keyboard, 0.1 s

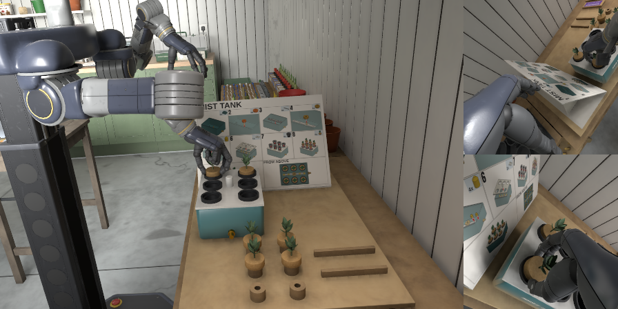R -83 429 982, 1 100 0, 100 -1 0, 37, tips 15 22 124, 24 74 125, 7 73 125, -10 43 56, -22 41 51. L -167 199 1230, 0 100 0, -92 0 40, 96, tips 15 12 123, 21 -106 124, 4 -106 125, -13 -107 122, -28 -104 102. Base. Camera 560, -2 37 93, 100 6 0

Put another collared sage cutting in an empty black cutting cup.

R> f1 x14 thumb -1 -4 1 index 1 4 1 middle 0 3 1
